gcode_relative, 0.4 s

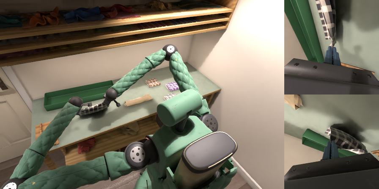R 635 240 146, 57 8 -82, -58 75 -32, 2. L 643 460 138, 53 -1 -85, -77 41 -49, 2. Base. Camera -263 420 1045, 64 -36 -68, -45 -89 4

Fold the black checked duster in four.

T1 G91 G1 X-37.1 Y-0.5 Z-34.2 A0.0 B3.3 C0.1 S0.0
T2 G91 G1 X-36.1 Y0.6 Z-32.7 A-0.6 B6.5 C2.1 S0.0
